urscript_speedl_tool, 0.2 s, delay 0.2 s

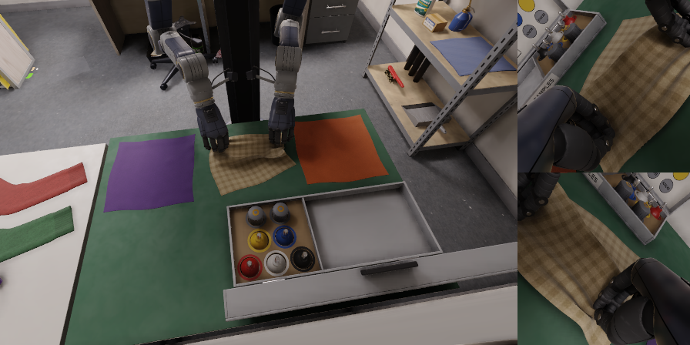R -124 623 502, -1 100 -1, 41 -1 -91, 0, tips 15 45 121, 20 56 125, 4 54 125, -12 50 122, -28 52 109. L 47 624 525, 1 100 -3, 16 2 99, 0, tips 15 -47 121, 21 -54 125, 5 -51 124, -12 -50 122, -28 -52 110. Base. Camera 638, -1 84 54, 100 1 0

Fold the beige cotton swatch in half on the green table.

speedl(in_tool([0.000, 0.000, 0.000, 0.00, 0.00, 0.00]), a=5) # right
rq_move(255) # right
set_thumb([0.000, 0.000, 0.000]) # right
set_index([0.000, 0.000, 0.000]) # right
set_middle([0.000, 0.000, 0.000]) # right
set_ring([0.000, 0.000, 0.000]) # right
set_little([-0.001, -0.005, 0.000]) # right
speedl(in_tool([0.001, -0.002, 0.001, 0.00, 0.00, 0.00]), a=5) # left
rq_move(255) # left
set_thumb([0.000, -0.023, -0.001]) # left
set_index([0.000, 0.020, -0.004]) # left
set_middle([0.001, 0.015, -0.002]) # left
set_ring([0.000, 0.000, 0.000]) # left
set_little([0.000, 0.000, 0.000]) # left
set_base([0.000, 0.000, 0.00])
